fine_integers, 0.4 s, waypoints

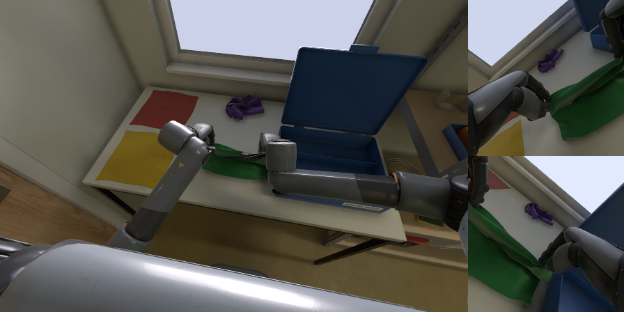R 537 -17 887, 10 7 -99, 99 7 10, 0, tips 13 41 124, 23 47 124, 6 49 125, -13 47 121. L 531 177 897, 9 -6 -99, -99 7 -9, 0, tips 17 -45 121, 25 -59 125, 6 -56 124, -13 -51 121. Base. Head 10 56. Camera 120 12 1475, 55 10 -83, 17 -99 0
53695,-1745,88664,21224,22741,1838,0,1349,4080,12400,2349,4727,12384,560,4859,12544,-1260,4742,12066,53059,17749,89705,-21265,22777,-1590,0,1711,-4493,12093,2452,-5856,12509,560,-5582,12407,-1288,-5053,12095,0,0,0,1731,9781

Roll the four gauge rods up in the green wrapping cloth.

51653,-1769,88051,21184,22688,1943,0,2060,6971,11171,2191,3324,11748,560,3947,12051,-1305,4731,12067,50841,17715,88928,-21195,22718,-1674,0,2005,-6151,11357,2352,-4238,11877,560,-4909,12099,-1296,-5045,12096,-1,3,3,1724,9783
